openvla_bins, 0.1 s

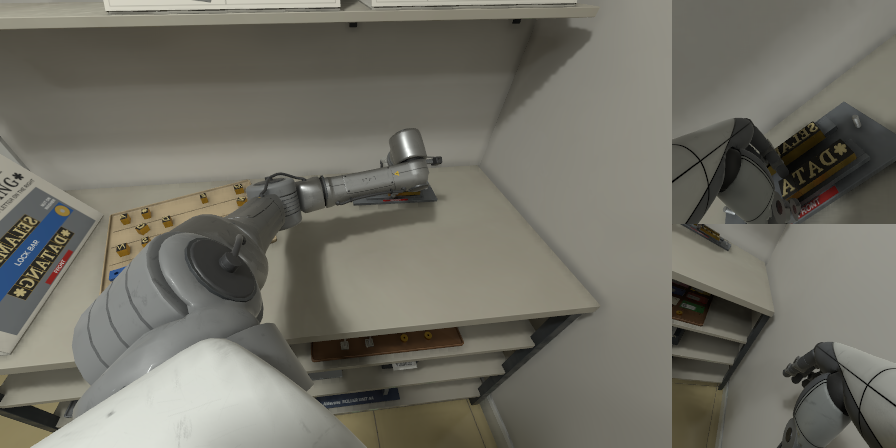R 532 386 265, 0 73 68, 42 -62 66, 104, tips 9 -10 133, 25 112 135, 6 113 135, -11 113 131. L 178 -110 902, 0 72 69, 8 69 -72, 16, tips 15 -28 133, 16 -73 135, 7 -47 71, -11 -45 63. Base. Head 50 43. Camera 1375, 0 -73 -68

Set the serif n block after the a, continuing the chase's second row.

128 128 128 128 128 128 255 128 128 128 128 128 128 128 128 128 128 128 128 128 127 127 128 128 128 41 128 128 128 128 128 128 128 128 128 128 128 129 128 128 128 128 128
